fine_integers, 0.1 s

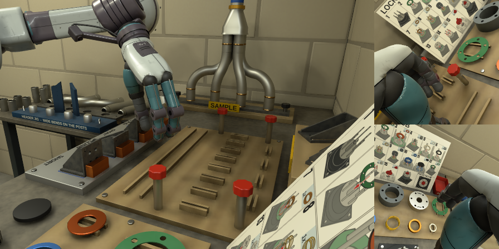R 774 -60 322, 0 0 -100, 100 -1 0, 119, tips 21 -14 152, 30 130 154, 6 130 155. L 773 342 118, 9 8 -99, -99 14 -7, 48, tips 21 -23 154, 33 -91 155, 9 -92 155. Base. Camera 1164 31 295, -66 68 -33, 71 70 2
77409,-5993,32196,-22342,-22075,1,11900,2128,-1357,15191,2995,12958,15361,574,13027,15451,77333,34178,11760,-19849,22815,40,4821,2142,-2274,15351,3335,-9079,15490,911,-9192,15462,0,0,0

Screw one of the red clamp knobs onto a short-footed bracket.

77403,-5993,32183,-22331,-22068,-12,11900,2124,-1353,15192,2996,12954,15362,572,13022,15453,81849,30887,11718,-22462,21173,-49,4507,2139,-2460,15303,3337,-8916,15444,912,-9001,15416,11,1,0
